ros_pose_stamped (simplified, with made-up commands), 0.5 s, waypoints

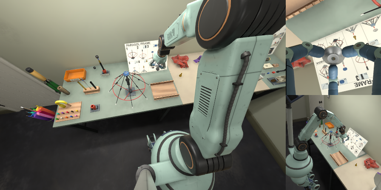R 557 -8 227, 34 0 -94, 76 60 27, 35, tips 0 -26 132, 22 12 132, -22 12 132. Base. Camera 35 198 774, 45 -8 -89, -18 -98 0
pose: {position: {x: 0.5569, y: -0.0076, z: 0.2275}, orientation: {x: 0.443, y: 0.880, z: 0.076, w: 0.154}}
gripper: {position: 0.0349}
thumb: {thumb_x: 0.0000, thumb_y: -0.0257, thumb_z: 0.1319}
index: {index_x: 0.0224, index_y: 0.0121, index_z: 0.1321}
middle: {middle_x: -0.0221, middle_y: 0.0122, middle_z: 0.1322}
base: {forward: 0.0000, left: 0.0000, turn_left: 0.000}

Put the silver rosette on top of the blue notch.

pose: {position: {x: 0.5254, y: 0.1600, z: 0.3025}, orientation: {x: 0.437, y: 0.895, z: 0.059, w: 0.064}}
gripper: {position: 0.0200}
thumb: {thumb_x: 0.0000, thumb_y: -0.0235, thumb_z: 0.1309}
index: {index_x: 0.0174, index_y: 0.0099, index_z: 0.1298}
middle: {middle_x: -0.0172, middle_y: 0.0102, middle_z: 0.1301}
base: {forward: 0.0001, left: 0.0002, turn_left: 0.000}
